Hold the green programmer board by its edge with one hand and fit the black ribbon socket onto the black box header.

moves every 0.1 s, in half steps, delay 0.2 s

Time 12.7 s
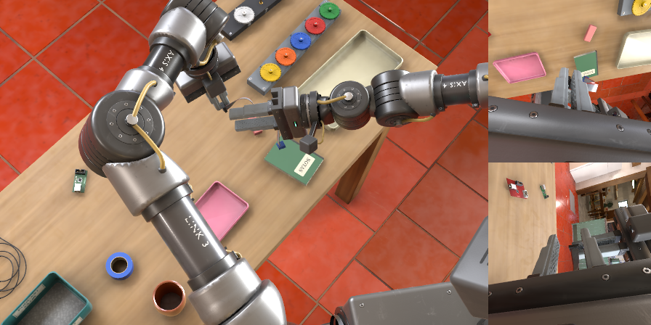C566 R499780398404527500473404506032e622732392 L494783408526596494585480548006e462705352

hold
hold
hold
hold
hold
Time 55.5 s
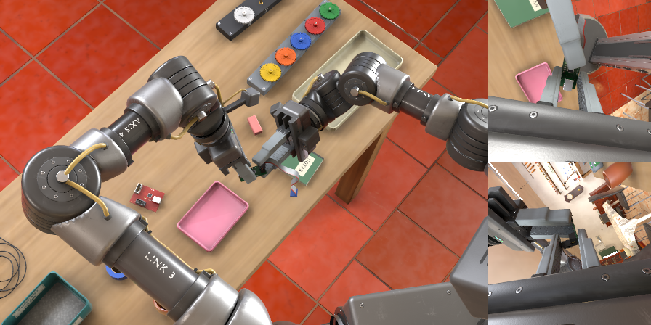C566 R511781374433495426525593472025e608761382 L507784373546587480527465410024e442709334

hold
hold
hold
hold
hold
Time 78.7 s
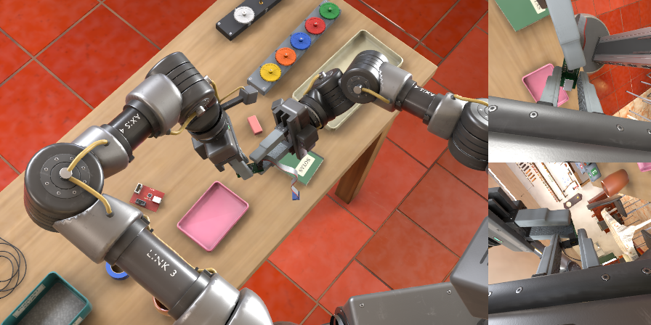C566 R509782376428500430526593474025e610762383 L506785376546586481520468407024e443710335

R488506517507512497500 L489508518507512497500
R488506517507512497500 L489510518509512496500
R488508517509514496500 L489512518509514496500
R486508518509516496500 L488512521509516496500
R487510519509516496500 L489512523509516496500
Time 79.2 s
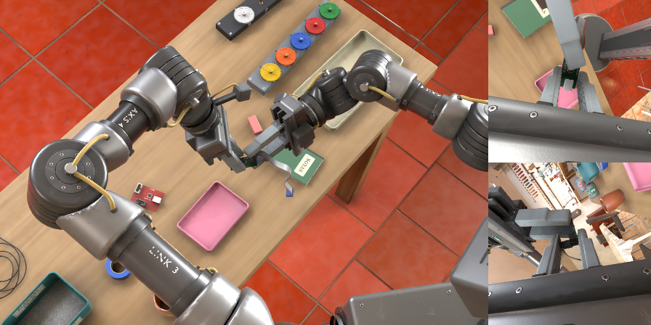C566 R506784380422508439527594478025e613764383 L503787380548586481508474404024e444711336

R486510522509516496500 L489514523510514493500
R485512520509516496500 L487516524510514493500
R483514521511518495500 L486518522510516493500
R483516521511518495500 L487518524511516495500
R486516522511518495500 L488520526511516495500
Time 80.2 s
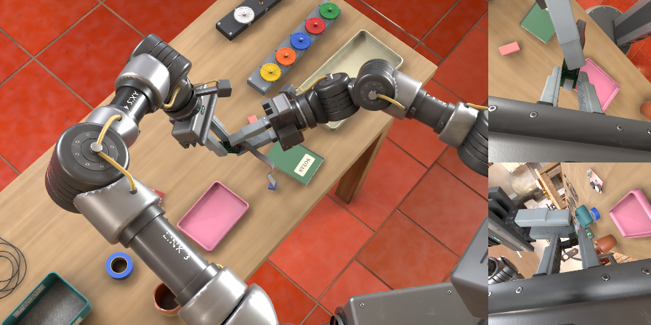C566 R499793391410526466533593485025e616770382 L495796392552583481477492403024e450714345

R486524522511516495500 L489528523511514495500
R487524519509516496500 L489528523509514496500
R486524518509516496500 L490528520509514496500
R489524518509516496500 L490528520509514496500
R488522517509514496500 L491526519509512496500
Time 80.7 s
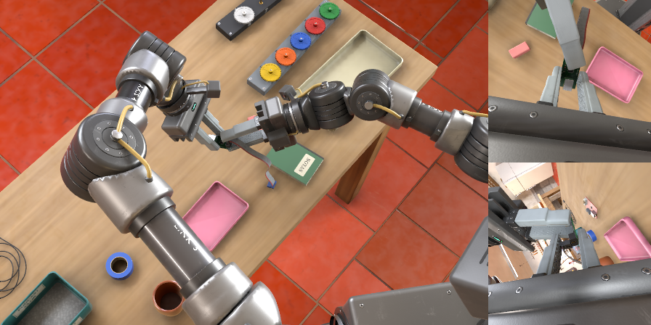C566 R495800396407533482535593488025e615773380 L492803398554582481464502407024e455718350

R488522517509512496500 L491526518507512497500
R489520514507512497500 L492524517507510497500
R491520513508512498500 L493522514507510497500
R493518512508510498500 L493522514507510497500
R493516512505510497500 L495518513505508497500
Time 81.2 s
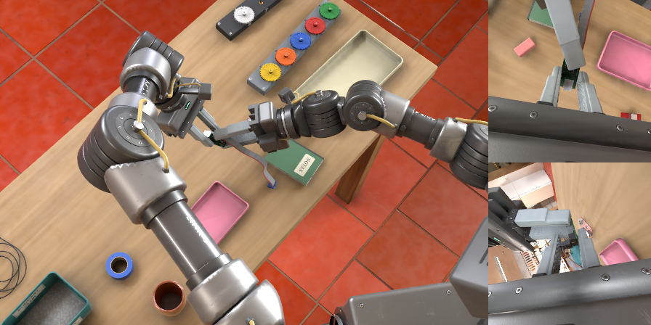C566 R492806400408538495538592490025e614775378 L490809403555581480454510412024e460722355

R493512510504508498500 L494516511504506498500
R494510507504506498500 L497514508504504498500
R495508504504504500500 L498512505504504498500
R497502504 L499508503502502499500
R498500501 L501504502
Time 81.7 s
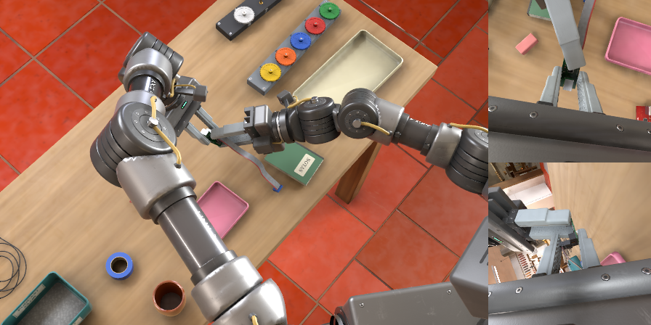C566 R491809403408540502540591492025e612776377 L489812406555581480449514415024e463725358

hold
hold
R499496498500500500500
hold
hold
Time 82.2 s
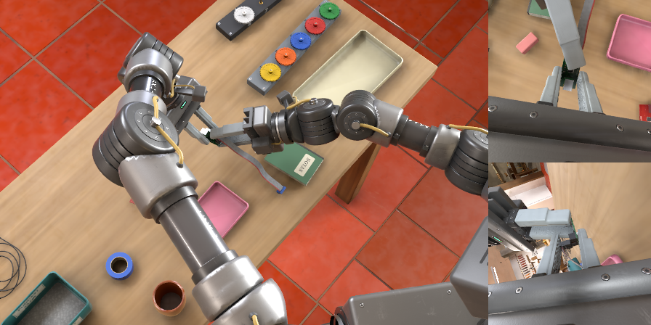C566 R491810403408540502540591492025e612777377 L489813406556581480448514416024e464725358

R499498498501500502500
hold
hold
hold
hold
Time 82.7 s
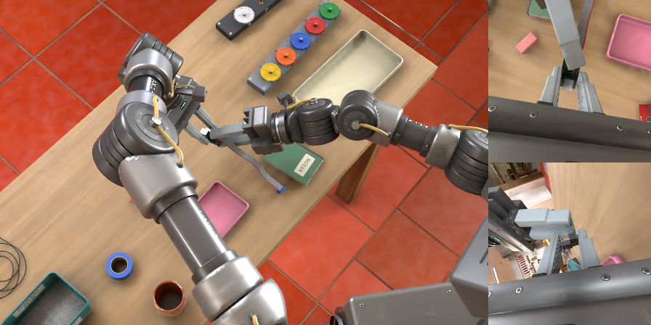C566 R491810403409540503540591492025e612777377 L488813406556581480448514416024e464725358

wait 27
R500498500501500502508
R500500500
hold
R502502499
hold
hold
hold
hold
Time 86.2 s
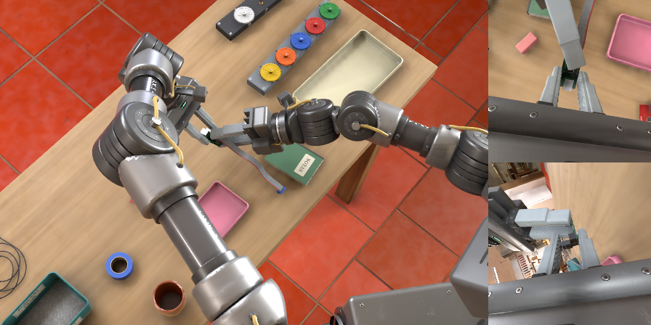C566 R491810403408540503539592492025e612777376 L489813406555581480448514416024e464725358

hold
hold
hold
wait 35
R500500500501498502509
R500500500501496502500
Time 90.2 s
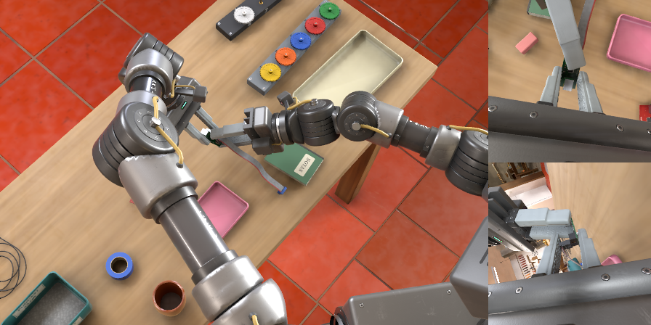C566 R491810403408540503539592492025e612777376 L489813406555581480448514415024e464725358

R500500500502494504500
R501498502500494504500 L500498500499500498500
R501500502500494504500
R501500502502496504509
R501500502502496504500
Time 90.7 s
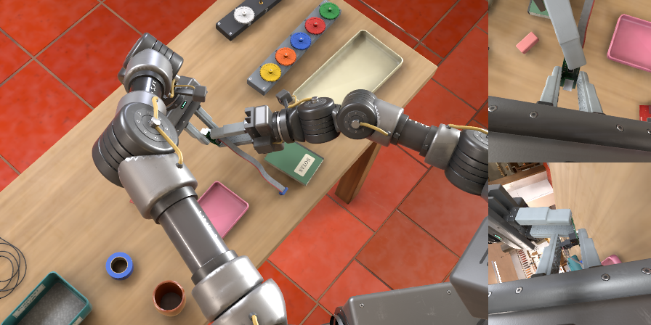C566 R491810403407537499537593494026e611776377 L489813406556581480449514415024e464726358

R502500504502494504500
R502500504500494504500
R502500504500496504500
R502500504502496504500
R502500504502496504500
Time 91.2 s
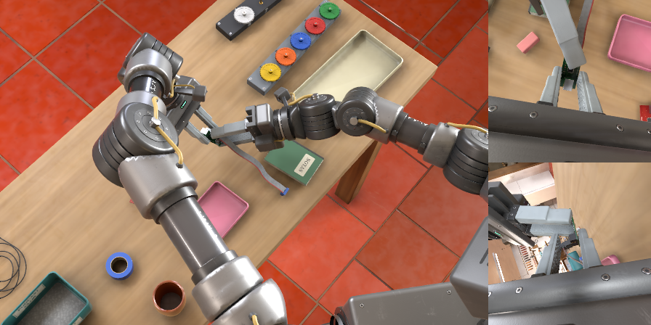C566 R491810403406533494534594496026e610776377 L489813406556581480449514415024e464726358

R502498504502494504500
R502498504
R502498504501498502500
hold
hold
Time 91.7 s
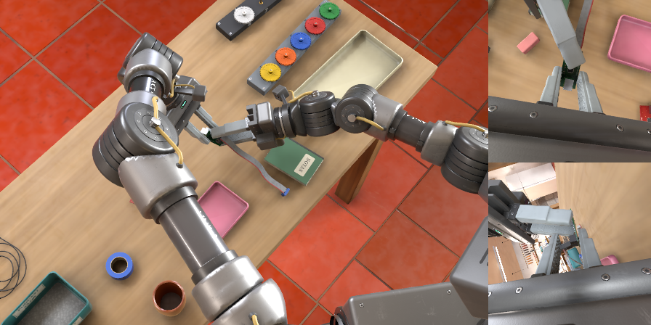C566 R491810404405531491531595498026e609775377 L489813406556580480449515415024e464726358

hold
R502500504500500500500
hold
hold
hold
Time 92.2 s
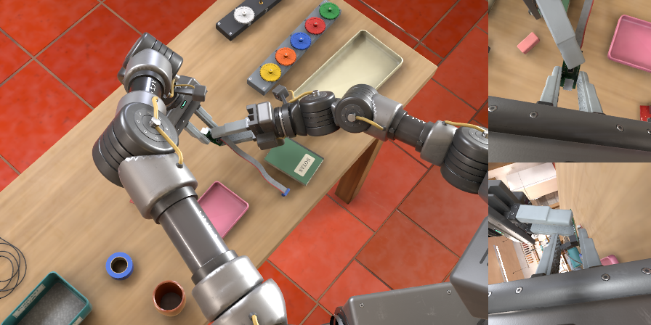C566 R491810404405531490531595498026e609774377 L489813406556581480449515415024e464726358

hold
hold
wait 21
L499502498
R501502502 L499504498
R500506500e502510499 L499508498e500508500
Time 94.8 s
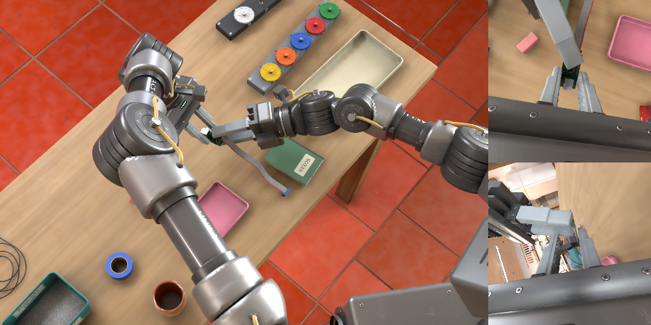C566 R491810404405531490531595498026e609774377 L489813406556580480449514415024e464726358

R502508499e503514501 L499508498e500510500
R503508501e503512501 L501508497e500510500
R501506502e500508500 L499508498e500508500
R501508502e500510500 L499510498e501510502
R501508502e500510500 L499510498e501510502
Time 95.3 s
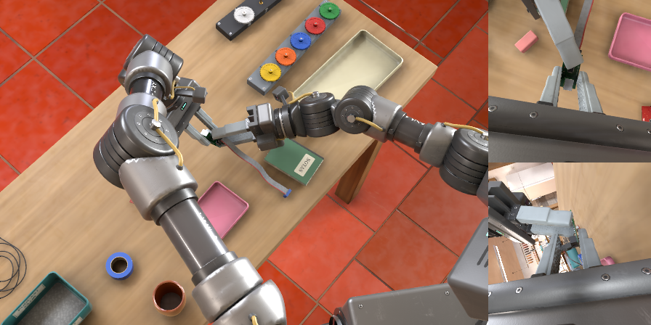C566 R491812404405531490531595498026e609777376 L489815406556581480449514415024e464728358

R501508502e503508501 L499510498e501510502
R503508501e503508501 L501510497e500510500
R503508501e503510501 L501510497e500510500
R501506502 L499508498
R500504500 L499506498
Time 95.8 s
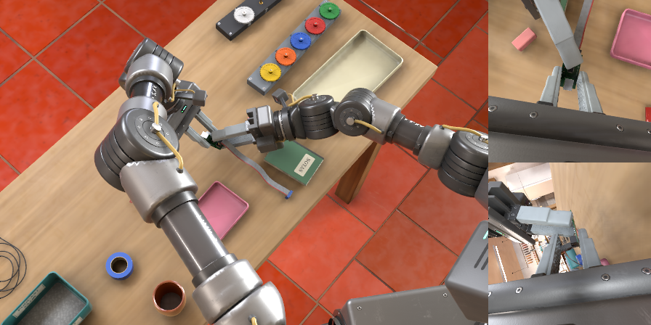C566 R491814404405531490531595498026e609779377 L489817406556580480449515415024e463730358

R501502502 L499504498
hold
hold
hold
hold
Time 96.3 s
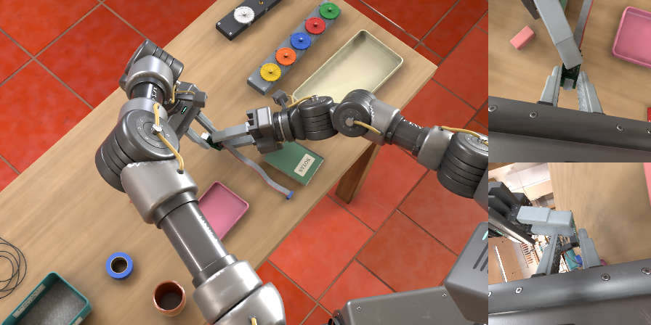C566 R491815404405531490531595498026e609780376 L489818406556580480449514415024e464731358

R500498500500500500510
R500496500500500500508
R500492500
R498490501
R497490499
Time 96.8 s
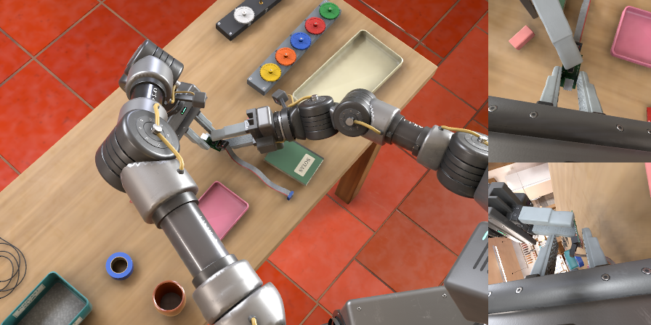C566 R491814404405531490531595498034e609779377 L488818406556580480449514415024e464731358

R497492499
R497494499
hold
R499496498
hold
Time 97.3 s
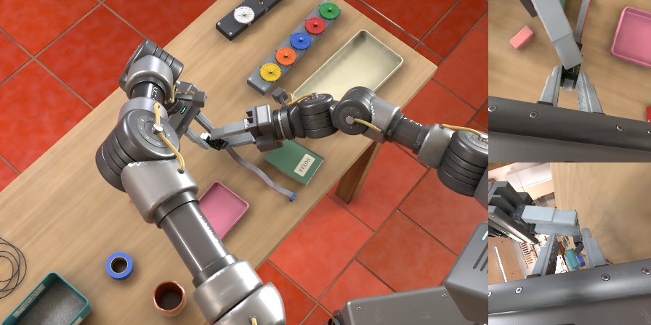C566 R491813404405531490532595498034e609779377 L488818406556580480449514415024e464731358

hold
hold
R500500500 L494504505
R500502500 L485504511
L475506518
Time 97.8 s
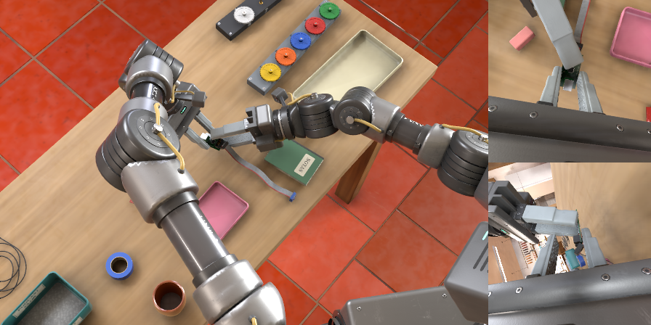C566 R491813404405531490531595498034e609779377 L488818406556580480449514415024e464731359

R500502500 L468502522
R500502500501500497500 L469490514
R499502498501500493500 L474478506
R499504498502500486500 L480468496
R498510496504500480500 L484462490
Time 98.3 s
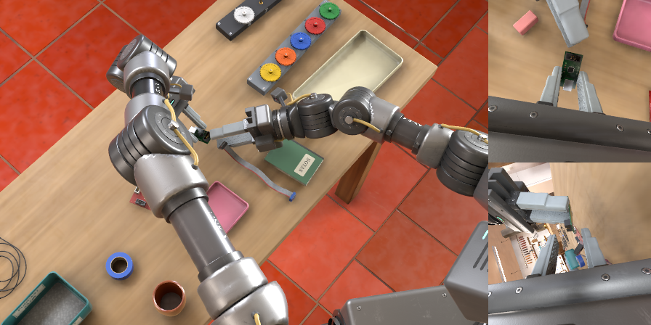C566 R490814404406533490533594498034e608778377 L481817410556580480449514415024e468733361

R500518500511498475500 L485460487
R501526497515496471500 L485462487
R502522499522496472500 L490468487
R503516501528496476500 L491476491
R502510499531494481500 L496486495
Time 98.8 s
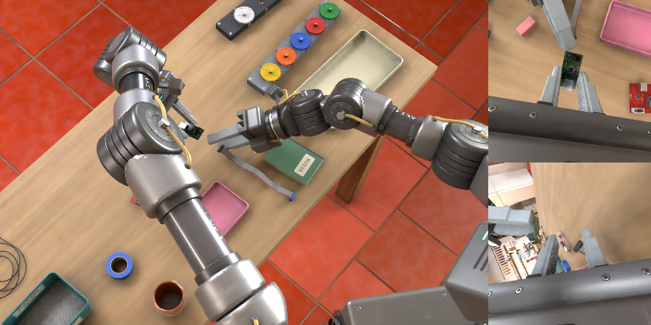C566 R490818404415553493552585509034e603770378 L477807407556580480449514415024e465725358

R503506501533494485500
R504506500534492488500
R507502501537492489504
R506502499540492490500
R504502500541492489500
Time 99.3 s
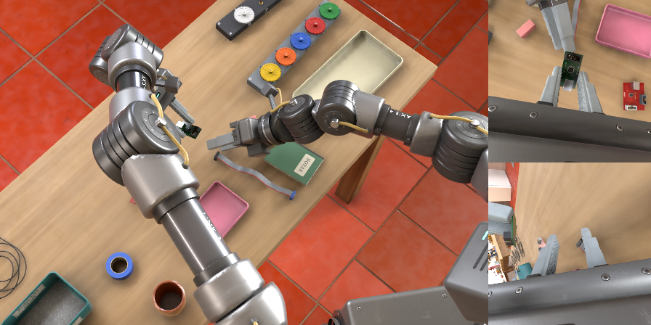C566 R491820404423564506561571536034e603767379 L477806406556580480449514415024e464724358

R504504500541490489500
R504502503541490489500
R505504502541490489500
R504506500541492489500
R504506500540492490500
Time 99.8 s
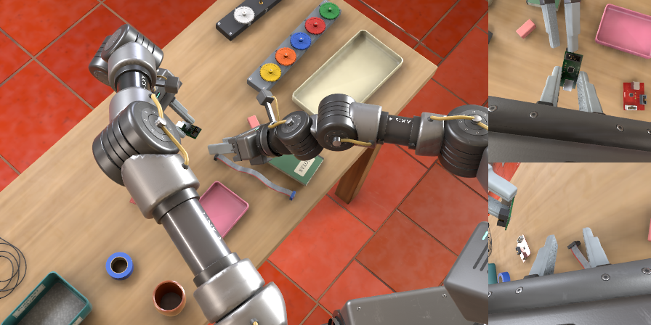C566 R492821404428565524562546563038e604764381 L477806406556580480449514415024e464724358

R503506501538492491500
R503506501536492492500
R504506498533492491500
R504506498532492492500
R503504501528494494500
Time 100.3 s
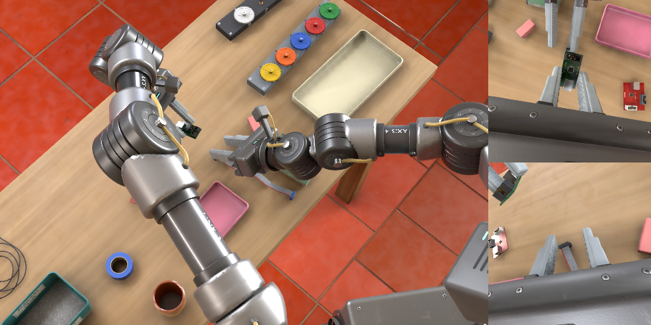C566 R493823404430560540560518578038e603762381 L477806406556580480449514415024e464724358

R503506501522496494500
R501510502517496494500
R501512502511498495500
hold
hold
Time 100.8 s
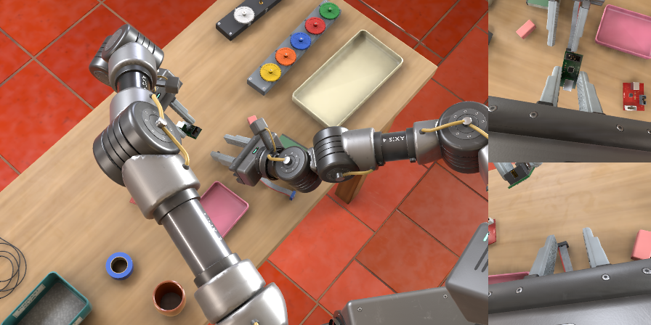C566 R493822404430554548557501582038e602761381 L477805406556581480449514415024e464724358

hold
hold
hold
L499502503
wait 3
R503504501
R503494501
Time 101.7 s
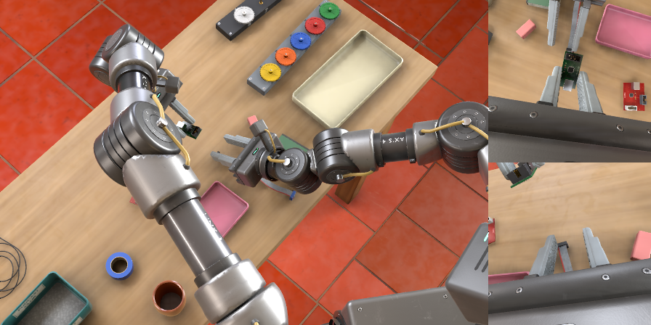C566 R493822404430553548557501582038e602761381 L477806406556581480449514415024e465724358

R497490499499498498500
R493490494501496502492
R489494490504494503500
R488498488504492505500
R489502490503492505500
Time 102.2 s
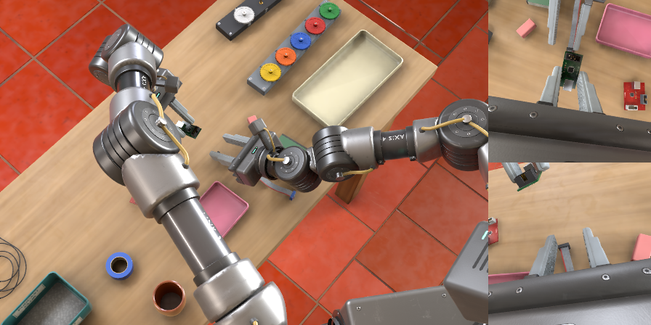C566 R492820403429553547555500584030e602760381 L477806406556580480449514415024e465724358

R491504491503494505500
hold
hold
R500498500
hold
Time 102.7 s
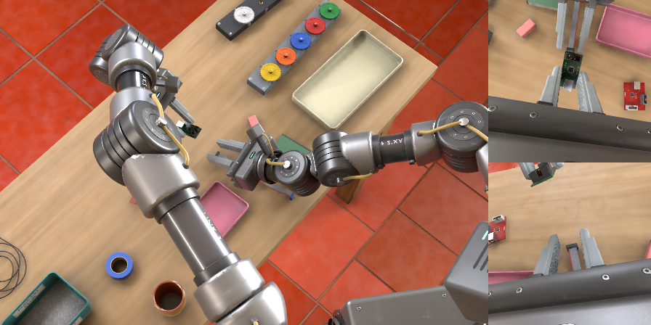C566 R490821402426550545551500586030e601761380 L477806407556580480449514415024e465724358

hold
R500506500500498500500
R500512500500496500500
R499514498500496500500
R500510500498496501500
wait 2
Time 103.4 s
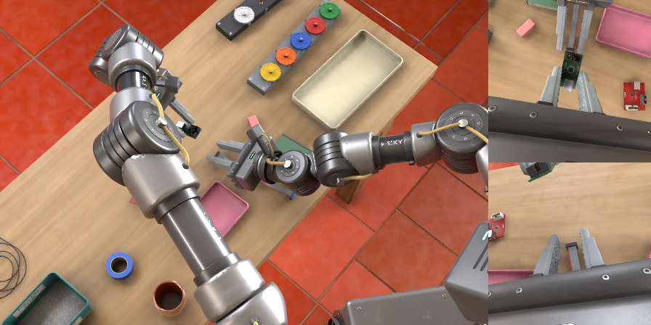C566 R490823401425550543549500587030e601762380 L477806407556580480449514415024e465724358

hold
R500500500500500500470
hold
hold
hold
hold
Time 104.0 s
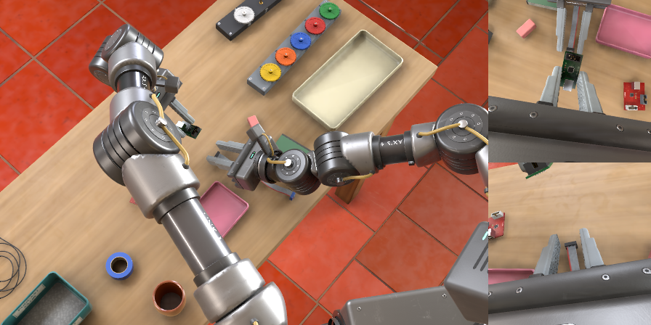C566 R490823402424550542549501587017e602762380 L477806407556580480449514415024e465724358

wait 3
R504486498
R506472495
R511456495 L504498498501500502500
R513446494501500497500 L507498497502500504500
R513440494 L511498495501500506500
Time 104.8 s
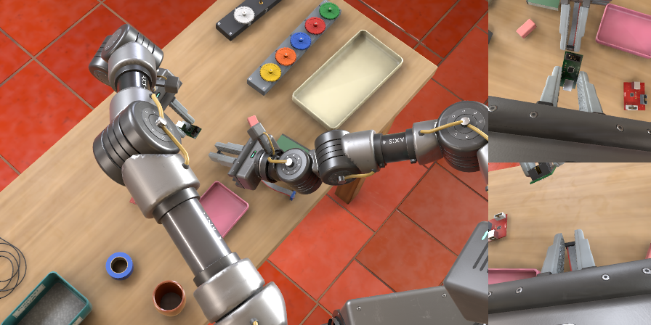C566 R491820401424550542549501587016e603759382 L477806407556580480449514415024e464724358

R514440491500500496500 L514498493501498506500
R515442491499500494500 L519496493501498506500e491492491
R515444491499500494500 L523496492502498508500e489498490
R516446492501500493500 L526496490501498511500e489498490
R516450492501500493500 L528494489501498513500e485496487
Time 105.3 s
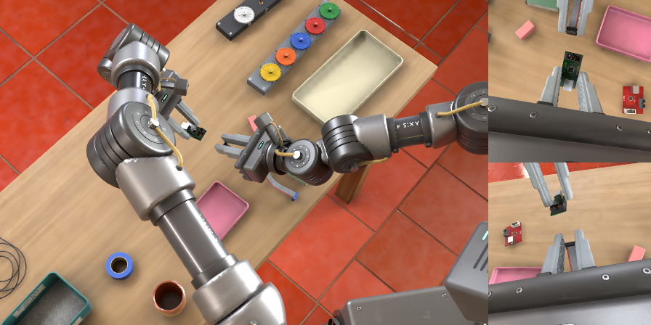C566 R494805399426552542549498587016e607748386 L480805405552583481449512415024e462722356

R512462492499500494500 L530494488501498513500
R508472494 L530494488501498513500
R503484496499500498500 L530494488501498511500
L528494489501498511500
L526496490501498511500
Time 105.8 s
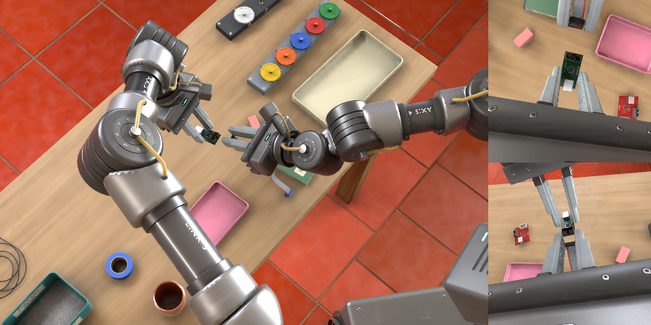C566 R498795397428556542549496587016e608741387 L487804402543589483450508414024e458720352

L523496492502498510500
L518496492501498506500
L513498494500498504500
hold
hold
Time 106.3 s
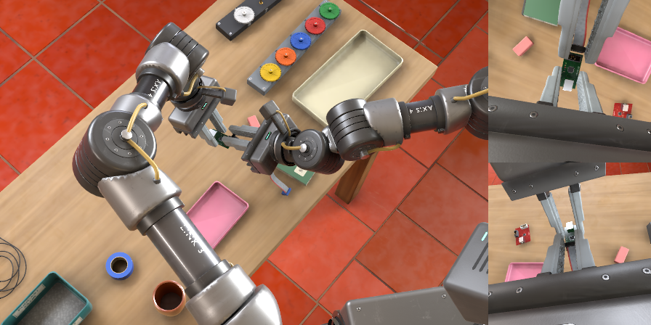C566 R498794397429556542549496587016e608741387 L493803400536592485451505413024e457718351

hold
hold
L502498499
L503498496
hold
hold
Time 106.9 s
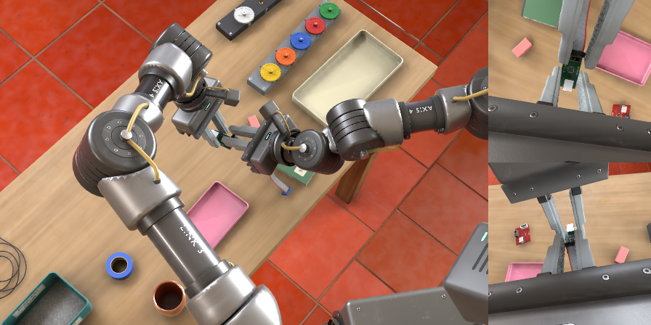C566 R498794397429556542549496587016e608741387 L494803400535592485451504413024e457718351

hold
R499502503
R497504504
R496506502
R498506501
hold
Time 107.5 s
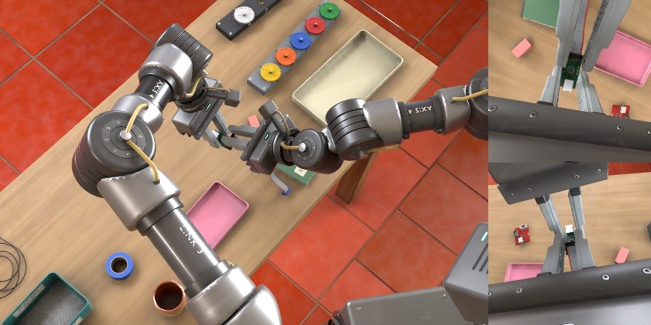C566 R497795398429556542549496587016e607742387 L494803400535592485451504413024e457718351

hold
R500500500
hold
hold
hold
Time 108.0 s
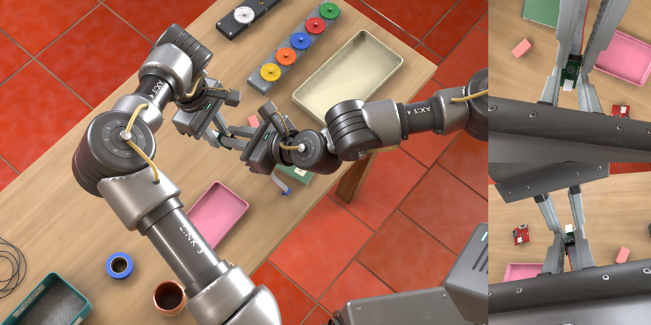C566 R497796398429556542549496587016e607742387 L494803400535592485451504413024e457718351

hold
R500502500
hold
R502504499
hold
R502504499
R500504500
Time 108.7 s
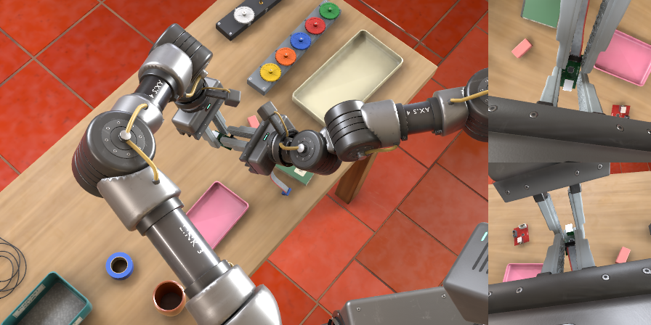C566 R497796398429556542549496587016e607743387 L494803400535592485451504413024e457718351

R500504500
hold
hold
hold
R502502499
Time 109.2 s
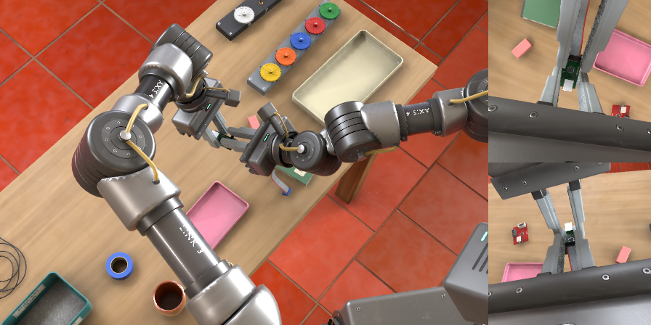C566 R497797398429556542549496587016e607743387 L494803400535592485451504413024e457718351

R502504499
hold
hold
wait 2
R500500500502502499514
hold
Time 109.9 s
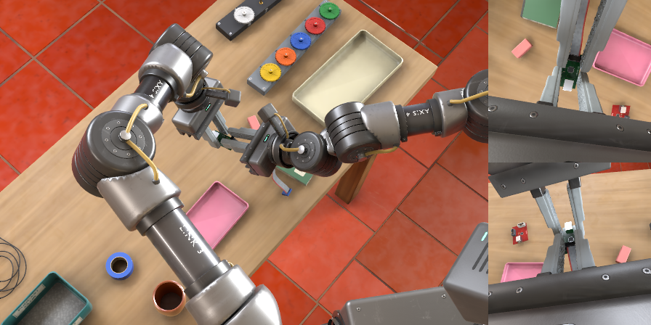C566 R497798398429556542549496587016e607744387 L494803400535592485451504413024e457718351

R500500500500500500500
hold
hold
hold
R499498498500500500512
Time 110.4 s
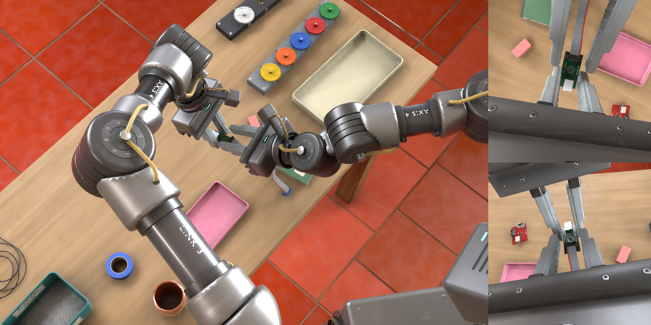C566 R497798398429556543549496587030e607744387 L494803400535592485451504413024e457718351

hold
hold
R502500499
R505498497496500502500
R511494495490500502500
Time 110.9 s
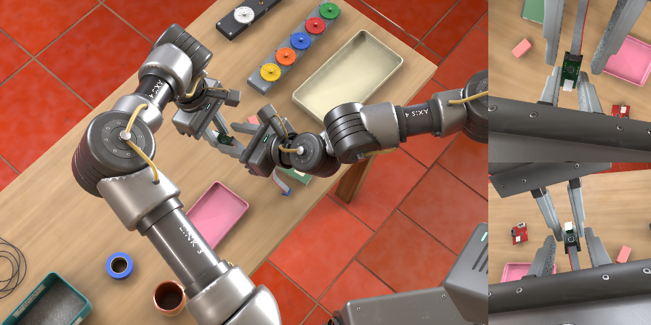C566 R497798398429556543549496587042e607743386 L494803400535592485451504413024e457718351

R514492493477498508500e530500512
R514492496463498515500
R513494499454498519500
R511498499450496521500
R509500500448496522500
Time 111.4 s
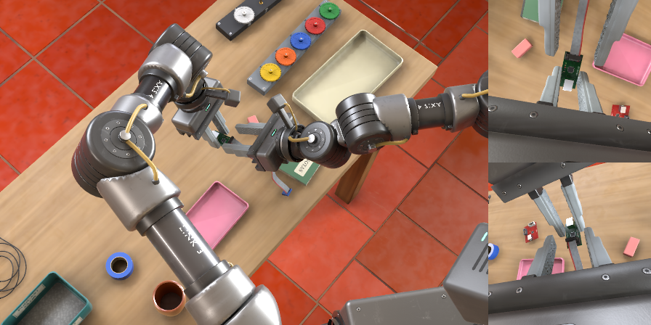C566 R500796397423558528547521586042e615746389 L494803400535592485451504413024e457718351

R507502501448496522500
R505502502449496519500
R504506503449496519500
R504506503450498521500
R504508503450498521500
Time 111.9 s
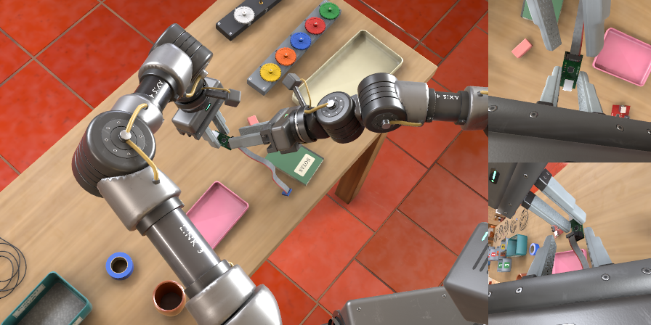C566 R501797397413550501537564567042e624758390 L494803400535592485451504413024e457718351

R501508502450496521500
R498508501450496521500
R496508500450498521500
R495510498449498519500
R492510497451496518500
